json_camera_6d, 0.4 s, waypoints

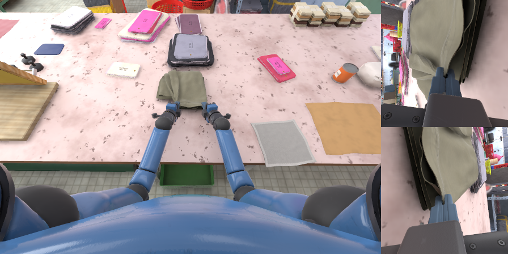R 79 -127 894, -29 -54 79, 1 -83 -56, 3. L -75 -130 899, 21 -54 82, -3 83 55, 5. Base. Head 0 60. Camera 780, 0 -50 -87
{"right": {"position": [0.079, -0.127, 0.894], "rotation": [-0.958, 0.156, -0.240, 0.006, -0.826, -0.563], "gripper": 0.003}, "left": {"position": [-0.075, -0.130, 0.899], "rotation": [0.977, 0.145, -0.158, -0.033, 0.832, 0.554], "gripper": 0.005}, "base": [0.000, 0.000, 0.000], "head": [0.000, 1.050]}

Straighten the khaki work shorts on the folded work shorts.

{"right": {"position": [0.066, -0.232, 0.798], "rotation": [-0.971, -0.045, -0.233, 0.103, -0.964, -0.245], "gripper": 0.000}, "left": {"position": [-0.086, -0.227, 0.810], "rotation": [0.962, -0.181, -0.203, 0.221, 0.956, 0.195], "gripper": 0.000}, "base": [0.000, 0.000, 0.000], "head": [-0.002, 1.050]}
